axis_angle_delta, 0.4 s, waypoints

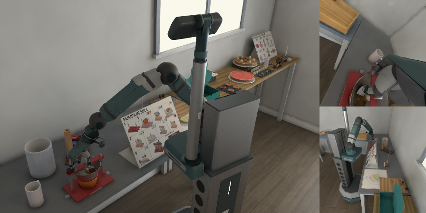R 171 609 151, -2 -9 -100, 20 98 -9, 25, tips 15 18 124, 15 73 125, 7 44 74. Base. Camera -878 866 1039, 74 -47 -48, -53 -85 2

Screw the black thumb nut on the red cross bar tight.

position: -0.8 0.7 -0.1; rotation: 0.07 -0.51 0.86 17.2; gripper: 1.4; thumb: 0.0 0.4 0.0; index: 0.0 -0.3 0.0; middle: -0.1 0.0 0.0
base: 0.0 0.0 0.0
